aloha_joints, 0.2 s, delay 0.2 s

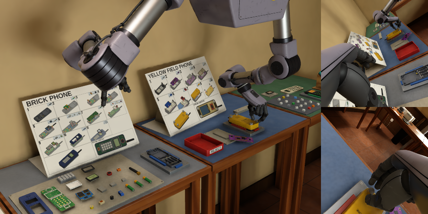R joints -13 6 85 -5 -107 162, 187 -371 60, 0 1 -100, -95 -31 0, 18, tips 15 30 125, 22 64 125, 5 64 125, -11 40 66, -27 37 59. L joints -18 53 125 90 -68 -58, 320 281 293, 0 -17 -98, -18 97 -17, 96, tips 15 12 123, 26 -105 124, 5 -106 125, -16 -106 122, -40 -102 103. Torso joints 736. Base. Camera -834 987 767, 73 -58 -36, -63 -78 -3
[-0.309, 0.929, 2.180, 1.564, -1.191, -1.016, 1.00, 0.015, 0.012, 0.123, 0.026, -0.105, 0.124, 0.005, -0.106, 0.125, -0.016, -0.106, 0.122, -0.040, -0.102, 0.103, -0.223, 0.105, 1.480, -0.084, -1.873, 2.819, 0.19, 0.015, 0.030, 0.125, 0.022, 0.064, 0.125, 0.005, 0.064, 0.125, -0.011, 0.040, 0.066, -0.027, 0.037, 0.059, 0.736, 0.000, 0.000, 0.000]

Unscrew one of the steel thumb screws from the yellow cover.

[-0.310, 0.930, 2.180, 1.564, -1.190, -1.016, 1.00, 0.015, 0.012, 0.123, 0.026, -0.105, 0.124, 0.005, -0.106, 0.125, -0.016, -0.106, 0.122, -0.040, -0.102, 0.103, -0.226, 0.104, 1.471, -0.085, -1.861, 2.819, 0.04, 0.015, 0.038, 0.125, 0.021, 0.056, 0.125, 0.005, 0.056, 0.125, -0.011, 0.040, 0.066, -0.027, 0.037, 0.060, 0.736, 0.000, 0.000, 0.000]
